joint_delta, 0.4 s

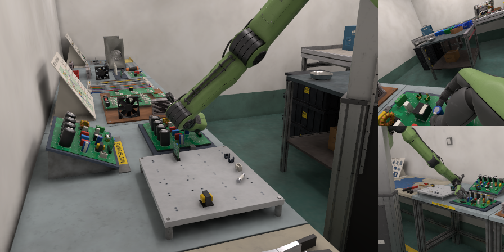R joints 8 36 31 -94 -156, 112 -611 4, -39 -69 -60, -87 49 1, 10, tips 18 29 125, 18 63 126, 6 45 62, -10 43 56. Torso joints 854. Base. Camera 1077 53 414, -78 -53 -33, -56 83 -2

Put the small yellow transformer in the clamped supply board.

R467506570446519504t498497499i498504499m500498510r500498508
